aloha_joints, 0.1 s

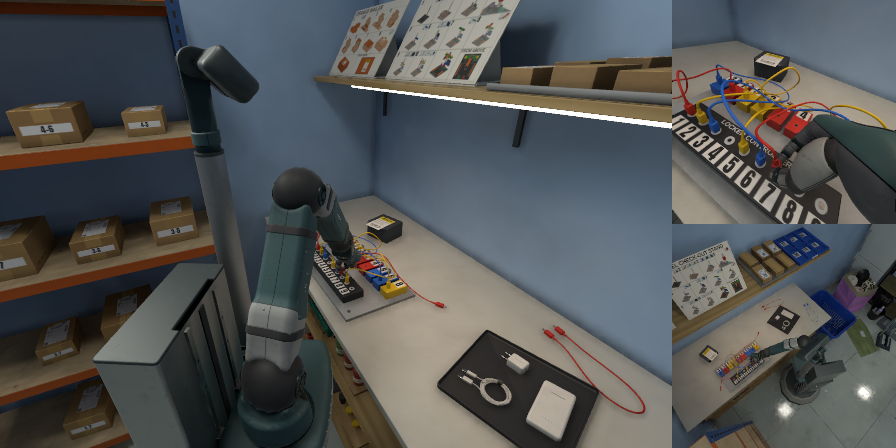R joints -78 26 113 5 50, 148 566 77, -41 25 -88, 76 62 -18, 1, tips 15 37 124, 17 60 125, 7 45 62. Torso joints 594. Base. Camera 219 -406 742, -8 89 -45, 100 7 -3
[-1.355, 0.453, 1.972, 0.089, 0.864, 0.01, 0.015, 0.037, 0.124, 0.017, 0.060, 0.125, 0.007, 0.045, 0.062, 0.594, 0.000, 0.000, 0.000]

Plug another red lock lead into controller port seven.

[-1.353, 0.461, 1.975, 0.079, 0.863, 0.00, 0.017, 0.052, 0.119, 0.019, 0.044, 0.119, 0.007, 0.045, 0.062, 0.594, 0.000, 0.000, 0.000]
